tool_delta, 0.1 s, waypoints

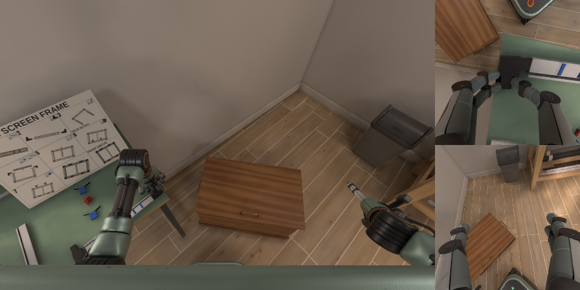R 484 648 212, 46 73 50, 63 13 -77, 126, tips 0 -75 146, 12 74 147, -12 74 147. L -259 784 327, -2 100 5, -67 3 -74, 16, tips 0 14 144, 12 -21 147, -12 -17 146. Base. Head 0 56. Camera 801, 0 83 56, 100 0 0

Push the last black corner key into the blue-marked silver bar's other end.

R499499498500500500500t500500500i500500500m500500500 L499507502499500500485t500495498i500510497m500507498 B500500500 E499500
